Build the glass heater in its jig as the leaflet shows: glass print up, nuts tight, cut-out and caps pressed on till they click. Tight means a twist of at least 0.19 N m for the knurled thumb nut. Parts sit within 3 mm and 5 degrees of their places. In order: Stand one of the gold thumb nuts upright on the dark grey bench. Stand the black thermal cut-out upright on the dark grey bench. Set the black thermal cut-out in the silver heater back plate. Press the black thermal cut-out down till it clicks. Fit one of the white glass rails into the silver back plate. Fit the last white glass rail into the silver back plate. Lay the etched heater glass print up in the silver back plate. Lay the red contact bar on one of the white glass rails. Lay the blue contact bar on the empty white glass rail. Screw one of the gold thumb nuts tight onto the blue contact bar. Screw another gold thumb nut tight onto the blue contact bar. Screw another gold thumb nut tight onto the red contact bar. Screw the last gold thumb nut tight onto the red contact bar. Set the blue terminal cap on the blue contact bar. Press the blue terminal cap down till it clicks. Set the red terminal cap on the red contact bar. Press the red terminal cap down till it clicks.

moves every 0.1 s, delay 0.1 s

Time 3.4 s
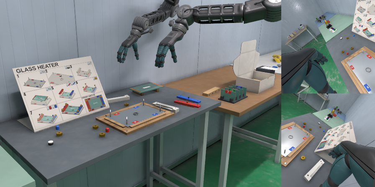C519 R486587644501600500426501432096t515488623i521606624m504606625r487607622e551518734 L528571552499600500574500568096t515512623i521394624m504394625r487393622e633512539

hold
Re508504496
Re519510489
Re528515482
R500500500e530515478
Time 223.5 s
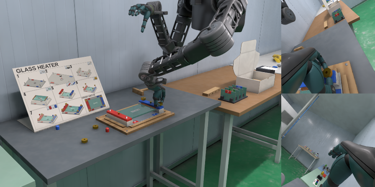C519 R499533602468570437468429437096t515488623i521606624m504606625r487607622e553586694 L523632576501600499464499407014t518473606i518433608m507456569r490459561e569541507

L499500499500450501500i500500499m499500503
L501500500500458501500r500500502
L501500500500463501500e525498492
L501499501501465501500m500500501r500500501e529507496
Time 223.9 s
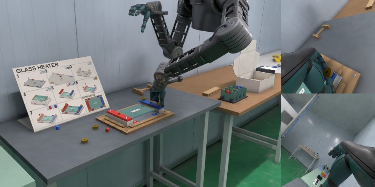C519 R499533602468571437468429437096t515488623i521606624m504606625r487607622e553585695 L523632576501600499530499405013t518473606i518433607m506456573r490460565e582537500

L501500501501466501500e535517501
L501500500500466500500
L501501499499465500500
L500500499499462501500
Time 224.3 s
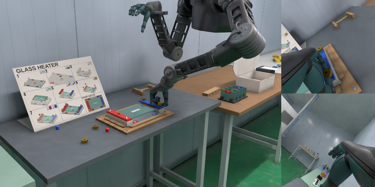C519 R499533602468571437468429437096t515488623i521606624m504606625r487607622e553585695 L523632576501600500571499430013t518473606i518433607m506456574r490460566e595542500

L500500499500460501500
L500500500500456501500
L500500500499449500500
L501500500499443500500
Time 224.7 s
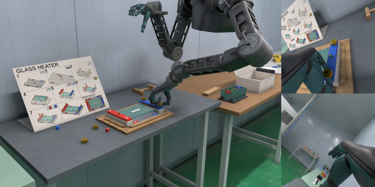C519 R499533602468571437468429437096t515488623i521606624m504606625r487607622e553585695 L523632575501600501598499481013t518473606i518433607m506456574r490460566e605551505

L501500501499440501500
L501500501499439501500
L501500502499439500500
L501500502499448500500
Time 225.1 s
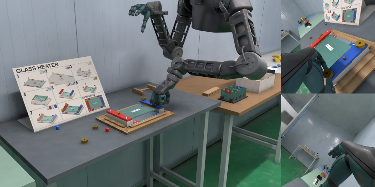C519 R499533602468571437468429437096t515488623i521606624m504606625r487607622e553585695 L524632575500600502580499560014t517473606i518433607m506456574r490460566e611570523

L500500502499470499500
hold
L500500499499499499500
hold
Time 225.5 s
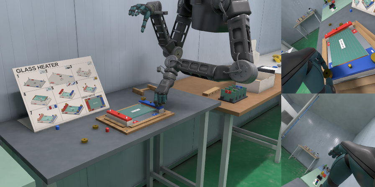C519 R499533602468571437468429437096t515488623i521606624m504606625r487607622e553585695 L524632575500600501553499585014t518473606i518433607m506456574r490460566e610580539

L499500501499502500500i500505500
L499499500499508500500
L498499499499520500500e501487476
L498499499500538500500t500492497i501505497m500500499r500500499
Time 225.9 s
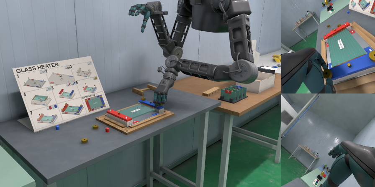C519 R499533603468571437468429437096t515488623i521606624m504606625r487607622e553585695 L524632575500600500559500581012t518474606i518436608m506456574r490460566e610580538

L498499499500552500500t502482493i503513492m500500497r500500497
L499500499501559500500t502474487i504519487m500500497e499452440
L498499499501560500500i504519488m500500497r500500497
L498499499501560499500i504521488m500500497r500500497
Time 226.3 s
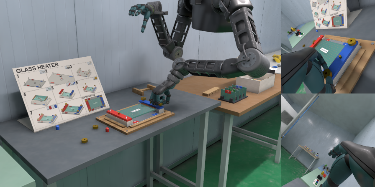C519 R499533602468571437468429437096t515488623i521606624m504606625r487607622e553585695 L524632575499600500598501522009t519471606i519437607m506456571r490460563e610566518

L498499500501557499500i504520488m500500497
L498499499501549499500t501478488i504520488m500500497r500500497
L498499500501541500500t501479489i504519489m500500497
L498500500501537500500t500481490i504518490m500500497r500499497
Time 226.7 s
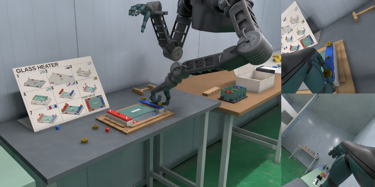C519 R499533602468570437468429437096t515488623i521606624m504606625r487607622e553585695 L523632576500600500586500450008t520470607i518437607m506456567r490460560e604549503

L498500500501535499500t499482490i503517490m500500497
L498499500500534499500t499483491i503516491r500499498e466479494
L498500500500534499500t499484491m500499498r500499499
L498500500500535499500t500484492i502515492r500499499
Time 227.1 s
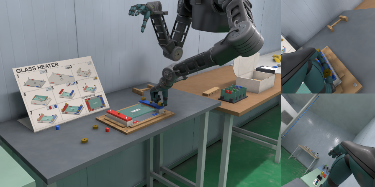C519 R499533602468570437468429437096t515488623i521606624m504606625r487607622e553585695 L523632576500600500552500415008t519470607i518436608m506456564r490458557e592540500

L498499500500538500500r500499499
L498499501500541500500t499485492
L499500501500547499500
L499500501500554499500
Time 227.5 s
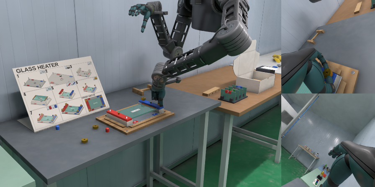C519 R499533602468571437468429437096t515488623i521606624m504606625r487607622e553585695 L523632576499600500501500400009t519470607i520436608m506455563r490457556e582540501

L500499501500558499500i500514492e456509523
L500499501500560499500
L500499501500561499500
L500499502500561500500e457501530
